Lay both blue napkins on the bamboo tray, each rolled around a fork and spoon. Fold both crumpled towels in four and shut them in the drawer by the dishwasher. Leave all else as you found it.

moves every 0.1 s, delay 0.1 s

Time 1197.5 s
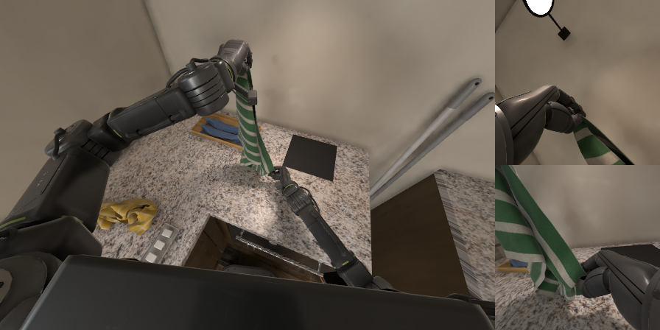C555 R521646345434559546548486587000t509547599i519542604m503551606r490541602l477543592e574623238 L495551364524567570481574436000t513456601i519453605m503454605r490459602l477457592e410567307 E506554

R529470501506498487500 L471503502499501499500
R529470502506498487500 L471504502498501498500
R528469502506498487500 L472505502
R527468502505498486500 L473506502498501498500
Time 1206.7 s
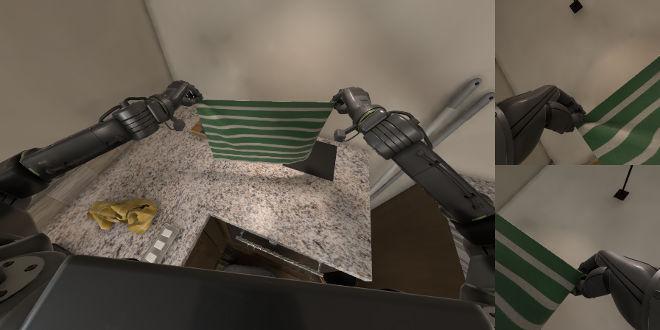C555 R560574356492573568497432573000t509547599i519541604m503551606r490541602l477543592e614582257 L458576366536572560482568429000t514455601i520452607m503455605r490461602l477459592e379567276 E506554

hold
hold
B499500499
B492501495
B481502489
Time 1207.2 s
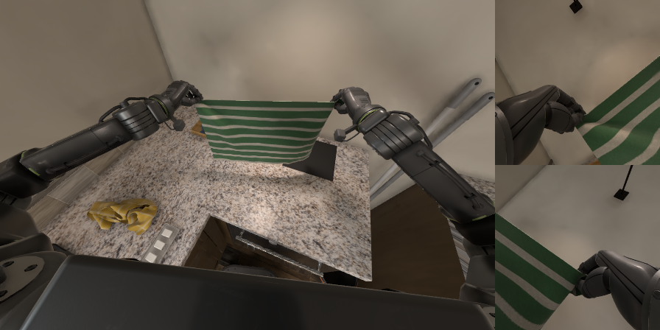C555 R560574355492573568497432573000t509547599i519541604m503551606r490541602l477543592e614582257 L458576366536572560482568429000t514455601i520452607m503455605r490461602l477459592e379567276 E506554

B468503481
B456504475
B446505469
B439506464
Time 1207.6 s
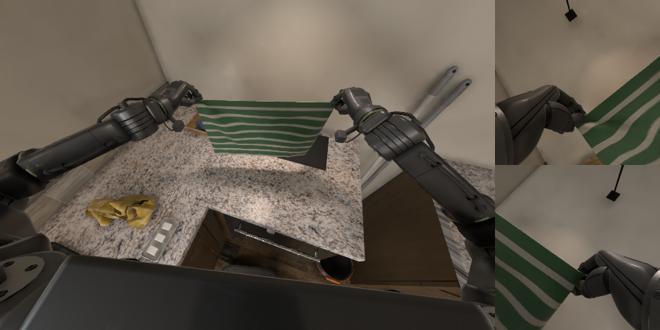C555 R560574354492573568497432573000t509547599i519541604m503551606r490541602l477543592e614582258 L458576364536572560482568429000t514455601i520452607m503455605r490461602l477459592e378567275 E506554

B434507461
B432508460
B432508460
B434507461
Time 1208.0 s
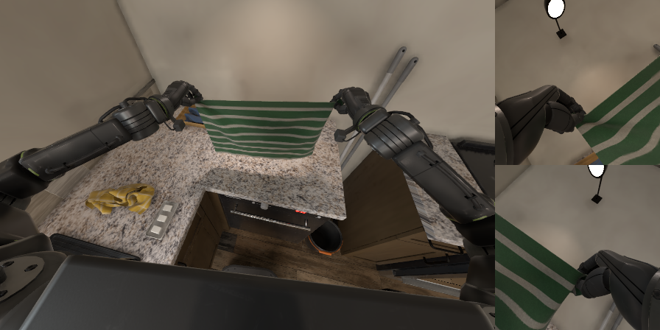C555 R560574355491573568497432573000t509547599i519541604m503551606r490541602l477543592e614582262 L458575366536572560482568429000t514455601i520452607m503455605r490461602l477459592e378567278 E506554

B439506464
B446505468
B456505474
B467503480
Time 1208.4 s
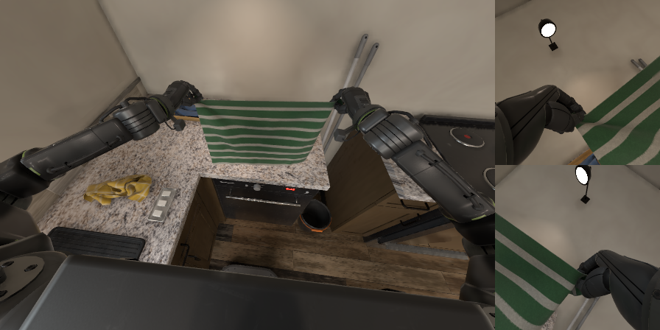C554 R560574356492573568497432573000t509547599i519541604m503551606r490541602l477543592e614583262 L458575367536572560482568429000t514455601i520452607m503455605r490461602l477459592e379568279 E506554

B479502487
hold
hold
hold
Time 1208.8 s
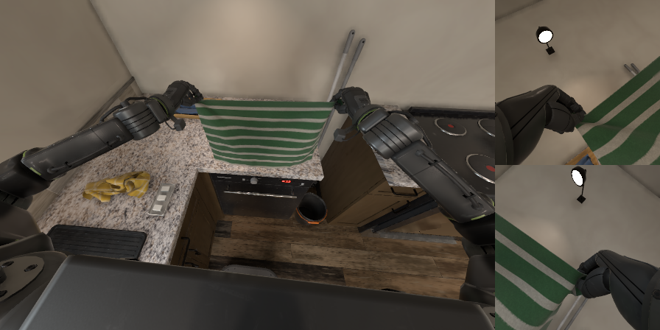C554 R560574356492573568497432573000t509547599i519541604m503551606r490541602l477543592e614583258 L458575367536572560482568429000t514455601i520452607m503455605r490461602l477459592e379568278 E506554

hold
hold
hold
hold
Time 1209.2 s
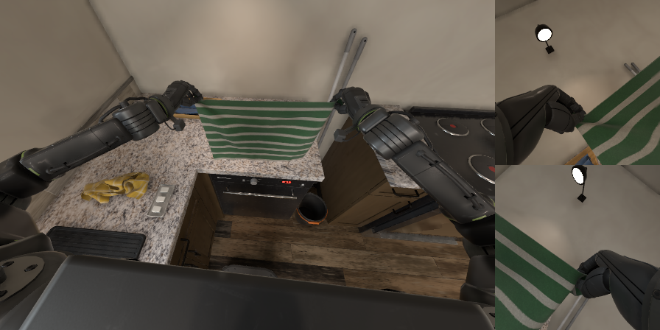C555 R560574355492573568497432573000t509547599i519541604m503551606r490541602l477543592e614582256 L458576366536572560482568429000t514455601i520452607m503455605r490461602l477459592e379567276 E506554

hold
hold
hold
hold
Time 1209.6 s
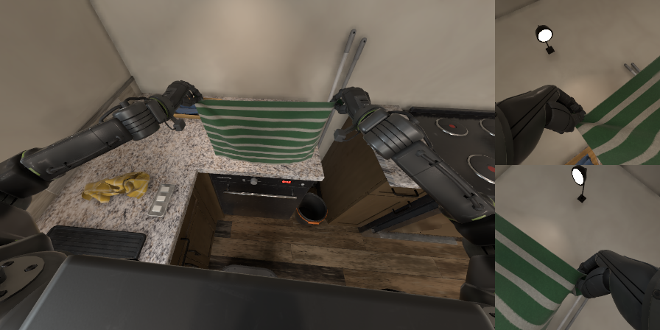C555 R560574356492573568497432573000t509547599i519541604m503551606r490541602l477543592e614582257 L458576366536572560482568429000t514455601i520452607m503455605r490461602l477459592e379568276 E506554

hold
hold
hold
hold
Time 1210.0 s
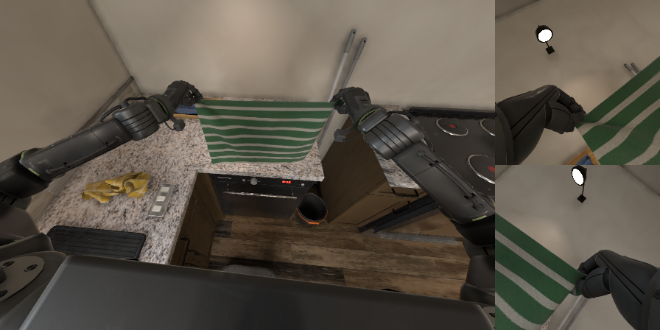C555 R560574355492573568497432573000t509547599i519541604m503551606r490541602l477543592e614582257 L458576366536572560482568429000t514455601i520452607m503455605r490461602l477459592e379568276 E506554

hold
hold
hold
R500499498 L500499498
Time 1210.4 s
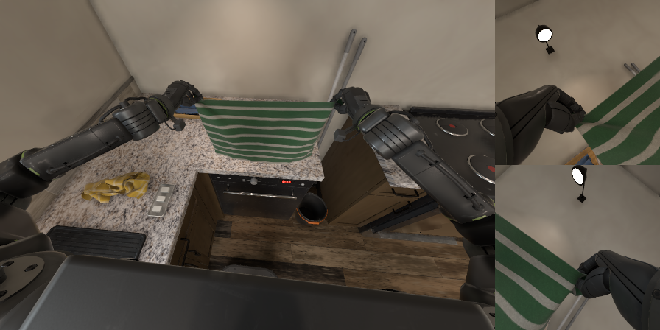C555 R560574356492573568497432573000t509547599i519541604m503551606r490541602l477543592e614582257 L458576366536572560482568429000t514455601i520452607m503455605r490461602l477459592e379568276 E506554

hold
hold
R500500498 L500500498
R499502490 L499501491
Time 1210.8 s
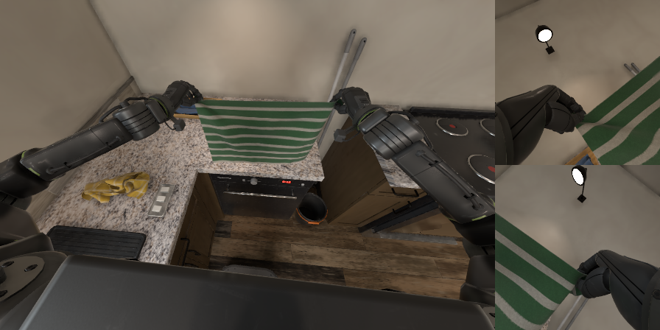C555 R560574356492573568497432573000t509547599i519541604m503551606r490541602l477543592e614583257 L458576366536572560482568429000t514455601i520452607m503455605r490461602l477459592e379568276 E506554

R497504481 L497502481
R495509468 L495506469
R493514461 L494510462
R494519464 L495515465
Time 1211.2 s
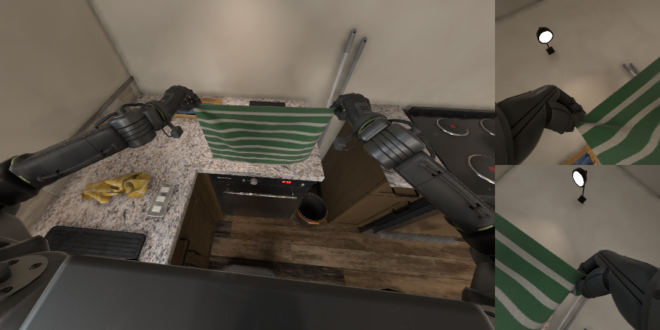C555 R559576349492573568497432573000t509547599i519541604m503551606r490541602l477543592e615583253 L457577360536572560482568429000t514455601i520452607m503455605r490461602l477459592e377567272 E506554

R495523473 L496519473500501500500
R498528484 L498525484
R499532492 L499530492
R500537497499500499500e496512488 L500535496499500501500
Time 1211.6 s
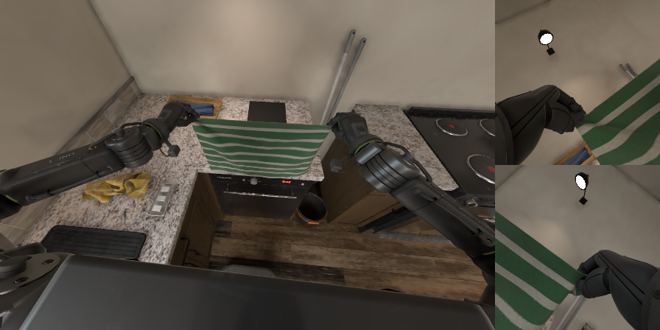C555 R557584341492573568497432573000t509547599i519541604m503551606r490541602l477543592e617584246 L456584352536571560482568429000t514455601i520452607m503455605r490461602l477459592e374565267 E506554

R500540498498500499500e495513490 L500539497498500501500
R500541497e493514490 L500541497
R500539497498500500500 L500540497498500501500
R500532497 L500534498
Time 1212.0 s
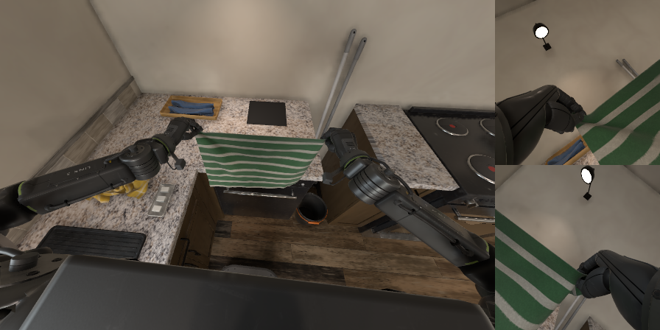C555 R557597341492574567496433574000t509547599i519541604m503551606r490541602l477543592e615588241 L456597351536573559482567428000t514455601i520452607m503455605r490461602l477459592e374570265 E506554

R500525498498500500500 L500526498
R500515499 L499516499
R500507499
hold
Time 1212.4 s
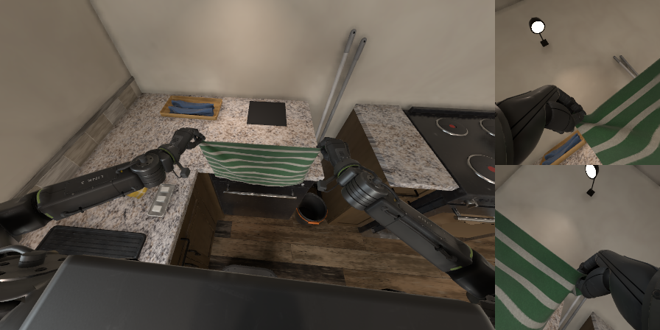C555 R557605340492575565496434575000t509547599i519541604m503551606r490541602l477543592e613592238 L456605351535573558481566428000t514455601i520452607m503455605r490461602l477459592e376575264 E506554

hold
hold
hold
L500499499
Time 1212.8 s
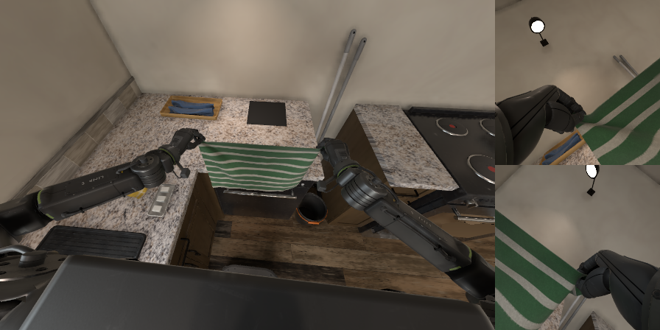C555 R557606340492575565496434575000t509547599i519541604m503551606r490541602l477543592e613593238 L455606351535573558481566427000t514455601i520452607m503455605r490461602l477459592e376576264 E506554

L501499499
hold
hold
hold
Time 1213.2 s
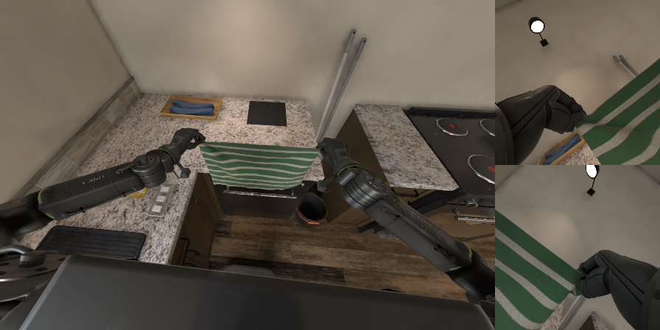C555 R557606340492575565496434575000t509547599i519541604m503551606r490541602l477543592e613593238 L456606351535574558481566427000t514455601i520452607m503455605r490461602l477459592e376576264 E506554

hold
hold
hold
hold
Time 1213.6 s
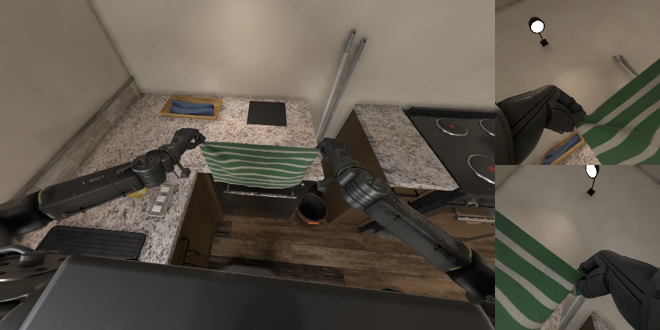C555 R557606340492575565496434575000t509547599i519541604m503551606r490541602l477543592e613593238 L456605351535574558481566427000t514455601i520452607m503455605r490461602l477459592e376576265 E506554

R500500499 L500500499
R500505499e500506500 L500505499e500503502
R500513499e500514500 L500514499e500512502
R500523498e499523499 L500523499e500521501
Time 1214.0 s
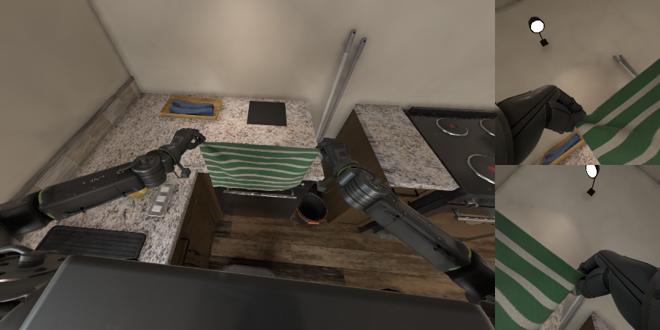C555 R557606340492575565496434575000t509547599i519541604m503551606r490541602l477543592e613592239 L456606351535574558481566427000t514455601i520452607m503455605r490461602l477459592e376575265 E506554

R500530499e498528499 L500530499e501528500
R500530499e499528499 L500529498e501528500
R501528499e499527500 L500527498e500527500
R501523498e501525501 L500523498e500525500
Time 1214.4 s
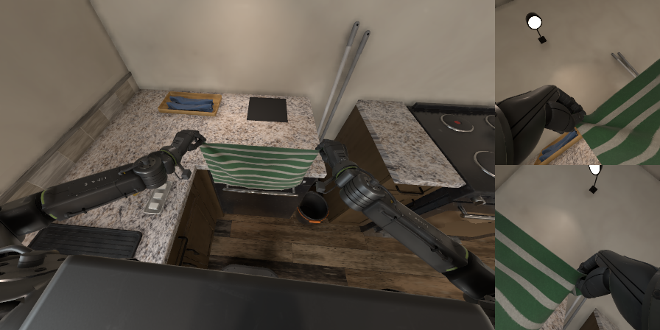C555 R557607340492575565496434575000t509547599i519541604m503551606r490541602l477543592e613592238 L456607351535574558481566427000t514455601i520452607m503455605r490461602l477459592e376575265 E506554

R501517498e502521502 L500517499e499521501
Re502513503
R500502499
hold
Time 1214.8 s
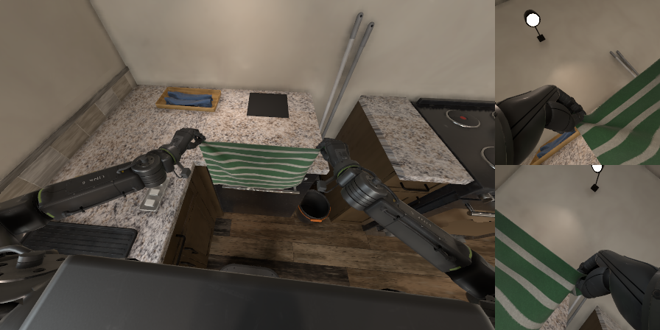C555 R557605340492575565496434575000t509547599i519541604m503551606r490541602l477543592e613592238 L456605351535573558481566427000t514455601i520452607m503455605r490461602l477459592e376575265 E506554

hold
hold
hold
R500500499
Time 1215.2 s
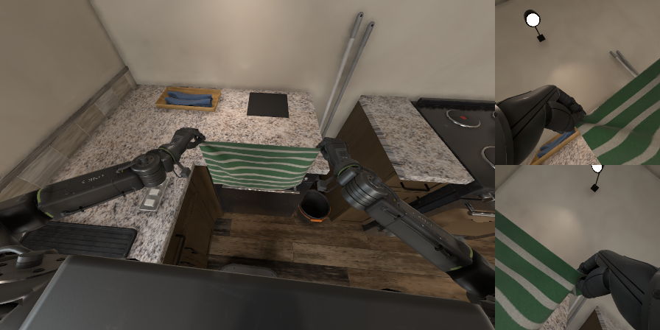C555 R557605340492575565496434575000t509547599i519541604m503551606r490541602l477543592e613592239 L456605351535573558481566427000t514455601i520452607m503455605r490461602l477459592e376575265 E506554

hold
hold
hold
hold
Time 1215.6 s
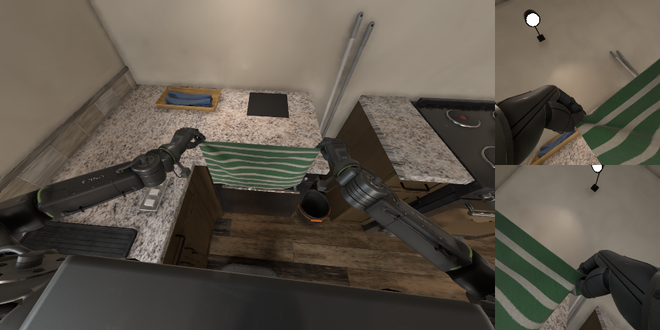C555 R557605340492575565496434575000t509547599i519541604m503551606r490541602l477543592e613592239 L456605351535574558481566427000t514455601i520452607m503455605r490461602l477459592e376575265 E506554

hold
R501500504 L500500504
R501501511 L501501510
R502503520501500500500 L502503520
R503505527 L503505526
R504507530 L503507530
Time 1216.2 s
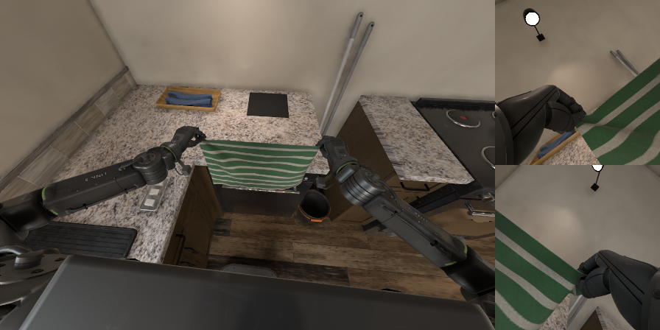C555 R557606344492575565496434575000t509547599i519541604m503551606r490541602l477543592e612594241 L456606354535574558481566427000t514455601i520452607m503455605r490461602l477459592e377577267 E506554

R504508530 L503508530
R503511529 L503511529500500500500
R503515527 L502515527
R503518527 L502518526
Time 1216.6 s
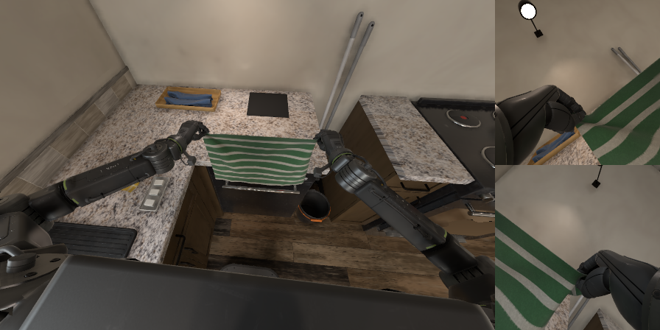C555 R558609354492575566496434575000t509547599i519541604m503551606r490541602l477543592e608597247 L457609364535574558481566427000t514455601i520452607m503455605r490461602l477459592e382581272 E506554

R503519526e486508518 L502519526500500500500
R504516527e487506519 L503516527
R504513528e487503521 L503512528
R504508528 L503508527
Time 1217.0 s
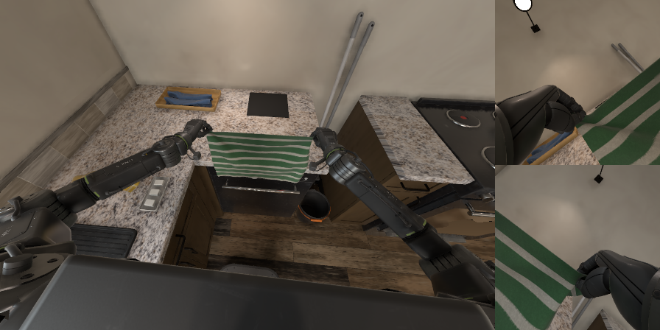C555 R559615363492575566496434575000t509547599i519541604m503551606r490541602l477543592e604600253 L458615374536574557481566427000t514455601i520452607m503455605r490461602l477459592e388587277 E506554

R503505525 L503505525
R503502520 L502503520
R502501514 L502500515
R501499508 L501499508
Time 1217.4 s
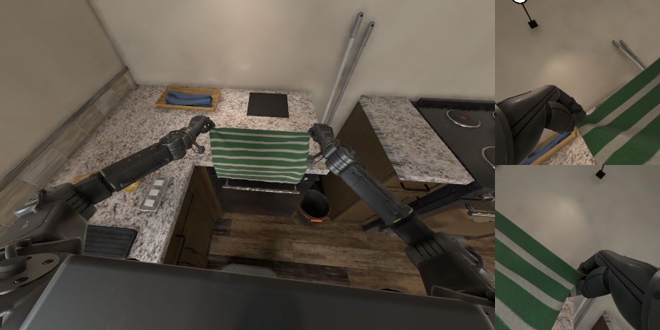C555 R560618372492575566496434575000t509547599i519541604m503551606r490541602l477543592e600600259 L459618383536574557481566427000t514455601i520452607m503455605r490461602l477459592e393589282 E506554

hold
hold
L499499499
hold
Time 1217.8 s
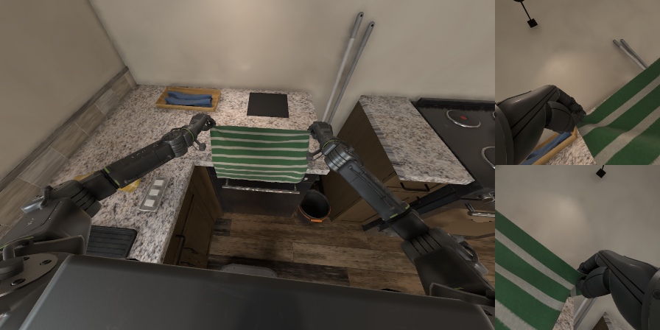C555 R561618375492575566496434575000t509547599i519541604m503551606r490541602l477543592e599600261 L459618385536574557481566427000t514455601i520452607m503455605r490461602l477459592e394589284 E506554

hold
hold
hold
hold
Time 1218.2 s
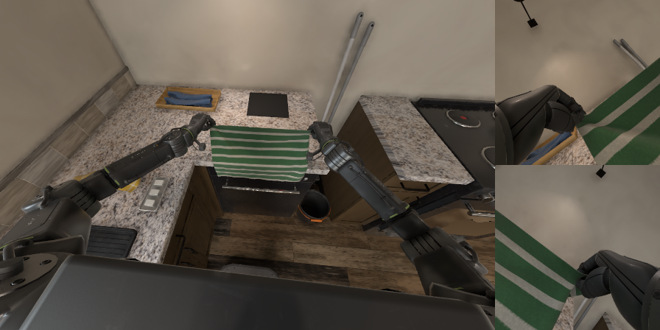C555 R561618375492575566496434575000t509547599i519541604m503551606r490541602l477543592e599600261 L459618385536574557481566427000t514455601i520452607m503455605r490461602l477459592e394589284 E506554

hold
B505500500
B514500500
B527501500
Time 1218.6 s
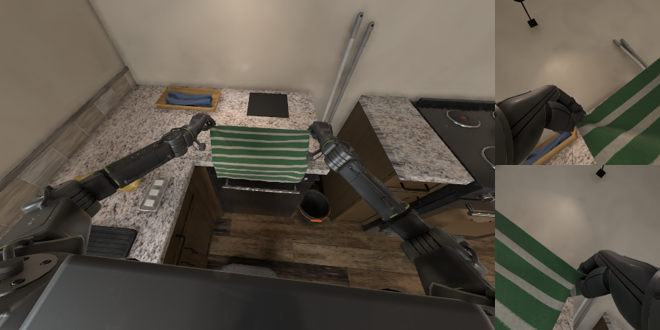C555 R561618375492575566496434575000t509547599i519541604m503551606r490541602l477543592e599600261 L459618385536574558481566427000t514455601i520452607m503455605r490461602l477459592e394589285 E506554

B537501500
B545501500
B550501500
R501500499 B551501500
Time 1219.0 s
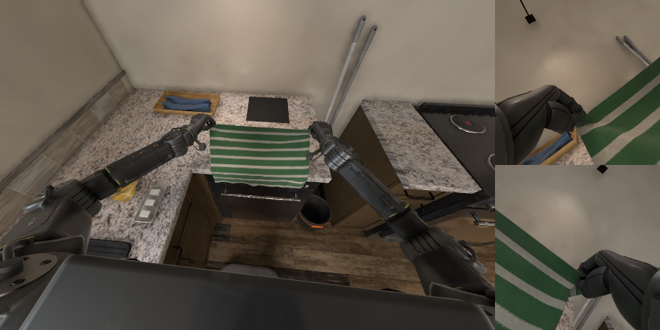C555 R561618375492575566496434575000t509547599i519541604m503551606r490541602l477543592e599600262 L459618386536574557481566427000t514455601i520452607m503455605r490461602l477459592e395589285 E506554

B547501500
B540501500
B531501500
B520501500
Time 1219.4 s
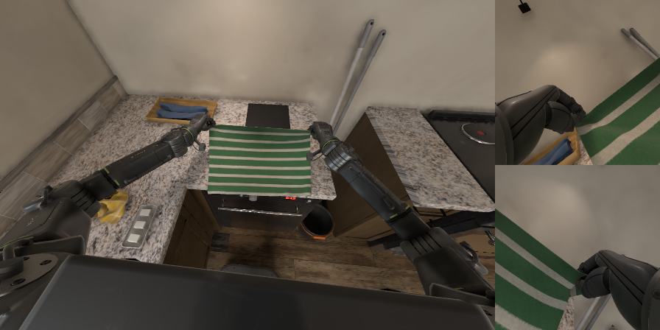C555 R561618374492575566496434575000t509547599i519541604m503551606r490541602l477543592e599600259 L459618385536574557481566427000t514455601i520452607m503455605r490461602l477459592e394589282 E506554

hold
hold
hold
hold
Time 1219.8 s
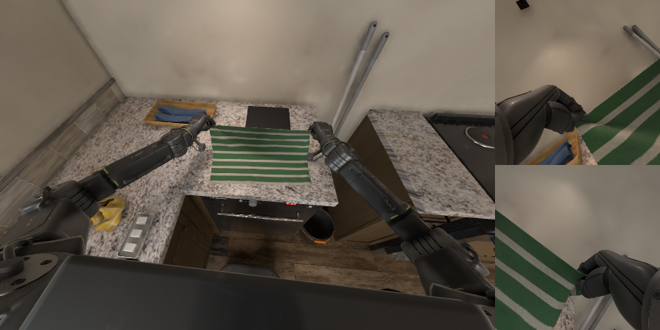C555 R561618374492575566496434575000t509547599i519541604m503551606r490541602l477543592e599600259 L459618384536574557481566427000t514455601i520452607m503455605r490461602l477459592e394589282 E506554

hold
hold
hold
hold
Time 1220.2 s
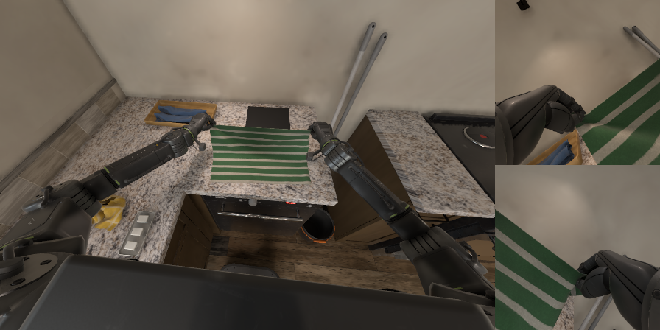C555 R561618375492575566496434575000t509547599i519541604m503551606r490541602l477543592e599600261 L459618385536574557481566427000t514455601i520452607m503455605r490461602l477459592e394589284 E506554

hold
hold
hold
hold
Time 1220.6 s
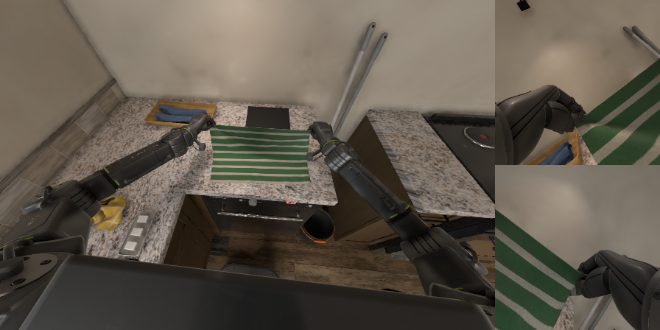C555 R561618375492575566496434575000t509547599i519541604m503551606r490541602l477543592e599600261 L459618385536574558481566427000t514455601i520452607m503455605r490461602l477459592e394589284 E506554

hold
hold
hold
R500498498 L500498498
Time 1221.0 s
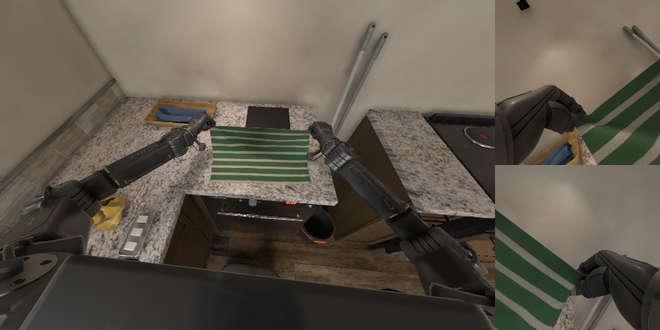C555 R561618375492575566496434575000t509547599i519541604m503551606r490541602l477543592e599600261 L459618385536574557481566427000t514455601i520452607m503455605r490461602l477459592e394589284 E506554

R500493499e499494501 L500493499e501494501
R500484499e499485501 L500484499e501485501
R500474499e500476502 L500474499e501476502
R500468498e501471502 L500468498e499470502
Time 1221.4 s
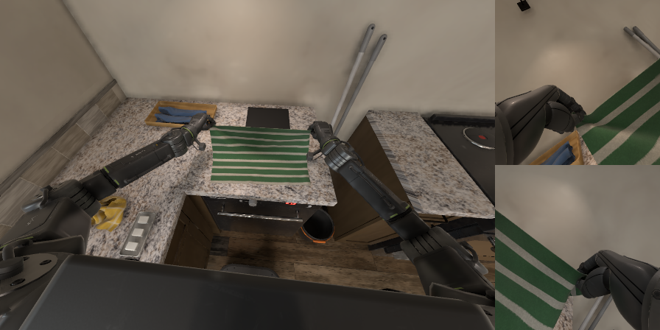C555 R561618375492575566496434575000t509547599i519541604m503551606r490541602l477543592e599601261 L459618385536574557481566427000t514455601i520452607m503455605r490461602l477459592e394590284 E506554

R500467498e501470502 L500467498e499469502
R500469499e500471502 L500469498e500471502
R500476499e498474501 L500475499e503475501
R501485499e497482500 L500484499e504483500
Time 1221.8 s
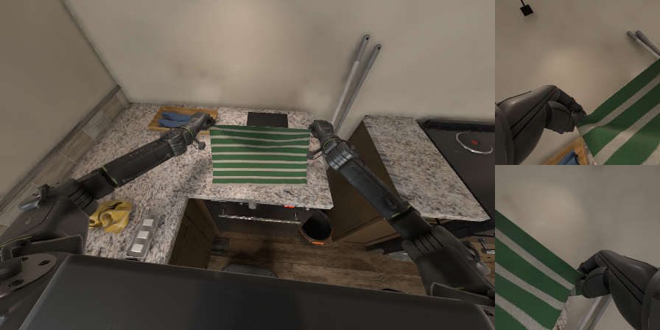C555 R561616375492575566496434575000t509547599i519541604m503551606r490541602l477543592e600601261 L459616385536574558481566427000t514455601i520452607m503455605r490461602l477459592e394589284 E506554

hold
hold
hold
hold
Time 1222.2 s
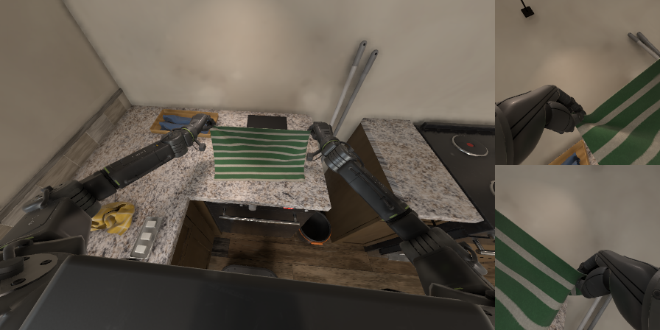C555 R561618375492575566496434575000t509547599i519541604m503551606r490541602l477543592e599600261 L459618385536574557481566427000t514455601i520452607m503455605r490461602l477459592e394589284 E506554

hold
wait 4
R500495498498502500500 L500496497499500500500
R499491496495504500500 L500492495
R499485493491506500500 L499486493497500501500
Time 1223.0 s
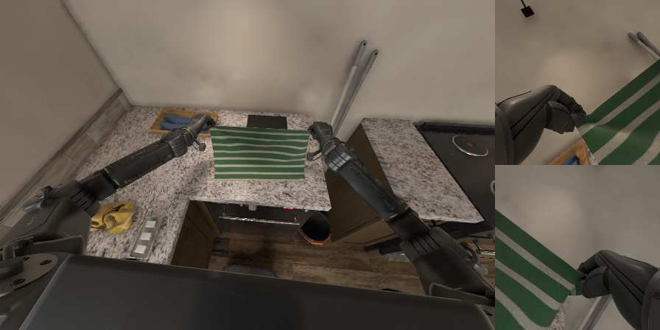C555 R561618375492575566497434575000t509547599i519541604m503551606r490541602l477543592e599600261 L459618385536574557481566427000t514455601i520452607m503455605r490461602l477459592e394589284 E506554

R499482491487508500500 L499482490496500501500
R499479489485509501500 L499480489495500502500
R499478489484509500500 L499480488495500501500
R498478489484509500500 L499480488495500502500
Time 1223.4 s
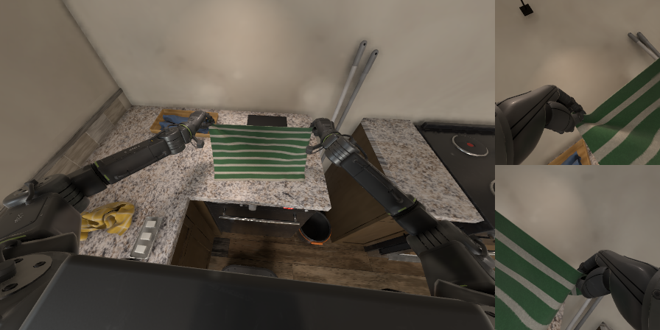C555 R561613372497583556503444583000t509547599i519541604m503551606r490541602l477543592e602596264 L459613382535576555481563425000t514455601i520452607m503455605r490461602l477459592e391582285 E506554

R498478489484510500500 L499480488495500502500
R498478489484510500500 L499479488495501502500
R499478490484510500500 L499479489495501501500
R499480490485509500500e494484522 L499480489495500501500
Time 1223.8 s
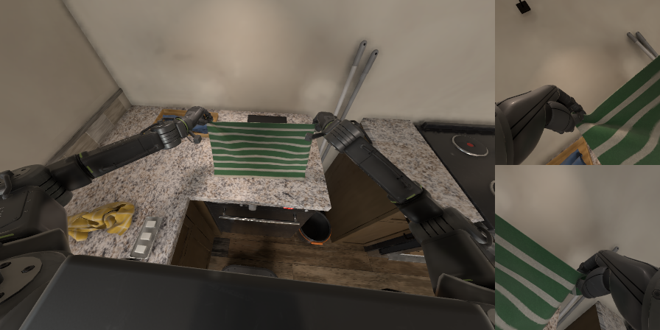C555 R560606368502591540513460591000t509547599i519541604m503551606r490541602l477543592e601591270 L459606379533580550480558421000t514455601i520452607m503455605r490461602l477459592e387575285 E506554

R499482491487508500500e497480520 L500483490495500501500
R498485493490506500500e502474518 L500486492
R500489495492504500500e506472514 L500489494497501501500
R501493496495503500500e506478509
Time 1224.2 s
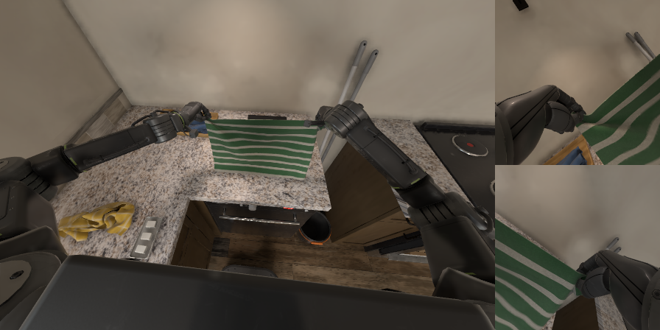C555 R560601365505597526522474594000t509547599i519541604m503551606r490541602l477543592e601585276 L458601376532583546479554418000t514455601i520452607m503455605r490461602l477459592e385569285 E506554

L500497497
hold
hold
hold
